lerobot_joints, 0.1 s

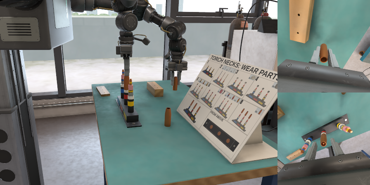R joints 105 -13 -112 106 -62 7 31, 377 60 189, 0 0 -100, -6 -100 0, 46. L joints 87 17 -124 54 -59 17 -125, 646 278 75, 0 1 -100, 98 22 0, 25. Torso joints 832. Base. Camera 360 -921 414, 7 95 -31, 100 -7 1
{"right_j1.pos": 105.1, "right_j2.pos": -13.1, "right_j3.pos": -112.1, "right_j4.pos": 106.1, "right_j5.pos": -61.6, "right_j6.pos": 7.0, "right_j7.pos": 31.3, "right_grip.pos": 42, "left_j1.pos": 87.3, "left_j2.pos": 17.0, "left_j3.pos": -124.4, "left_j4.pos": 54.0, "left_j5.pos": -58.8, "left_j6.pos": 17.2, "left_j7.pos": -124.6, "left_grip.pos": 23, "t1.pos": 832.4, "forward.pos": 0.0, "left.pos": 0.0, "turn_left.pos": 0.0}

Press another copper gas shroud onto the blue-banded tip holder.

{"right_j1.pos": 108.0, "right_j2.pos": -10.6, "right_j3.pos": -111.7, "right_j4.pos": 107.0, "right_j5.pos": -61.0, "right_j6.pos": 9.7, "right_j7.pos": 30.0, "right_grip.pos": 42, "left_j1.pos": 92.1, "left_j2.pos": 22.7, "left_j3.pos": -119.6, "left_j4.pos": 72.3, "left_j5.pos": -63.0, "left_j6.pos": 10.3, "left_j7.pos": -115.9, "left_grip.pos": 12, "t1.pos": 833.6, "forward.pos": 0.1, "left.pos": 0.0, "turn_left.pos": 0.0}
